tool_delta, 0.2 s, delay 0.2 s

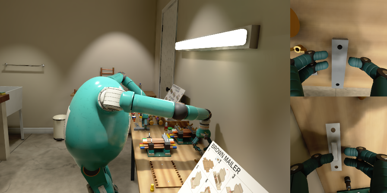R 376 580 1294, -1 100 0, -100 -1 1, 19, tips 0 -18 129, 12 18 131, -12 18 131. L 17 590 1721, 0 100 0, 11 1 -99, 38, tips 0 27 129, 12 -28 130, -12 -27 130. Base. Camera 607, 1 19 98, 100 -3 0

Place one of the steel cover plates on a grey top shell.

R500500500t500500500i500500500m500500500 L500499508500500500490t500496500i500506500m500508500 B500500500
